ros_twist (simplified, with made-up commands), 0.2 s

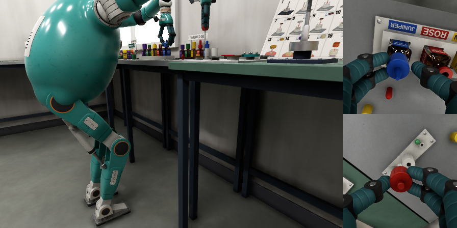R 516 -305 1027, 0 0 -100, 68 73 0, 17, tips 0 -18 144, 12 17 146, -12 15 146. L 401 -122 950, 0 0 -100, -13 99 0, 27, tips 0 23 145, 12 -21 146, -12 -21 146. Base. Camera -270 -1100 883, 56 78 -28, 81 -58 -2

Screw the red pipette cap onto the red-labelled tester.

right_twist: {linear: {x: 0.000, y: 0.000, z: 0.000}, angular: {x: 0.00, y: 0.00, z: 1.69}}
right_gripper: {position: 0.002}
right_thumb: {thumb_x: 0.000, thumb_y: 0.000, thumb_z: 0.000}
right_index: {index_x: 0.000, index_y: 0.000, index_z: 0.000}
right_middle: {middle_x: 0.000, middle_y: 0.000, middle_z: 0.000}
left_twist: {linear: {x: -0.005, y: -0.001, z: 0.003}, angular: {x: 0.00, y: 0.00, z: 1.73}}
left_gripper: {position: 0.028}
left_thumb: {thumb_x: 0.000, thumb_y: 0.000, thumb_z: 0.000}
left_index: {index_x: 0.000, index_y: 0.000, index_z: 0.000}
left_middle: {middle_x: 0.000, middle_y: 0.000, middle_z: 0.000}
cmd_vel: {linear: {x: 0.000, y: 0.000}, angular: {z: 0.00}}
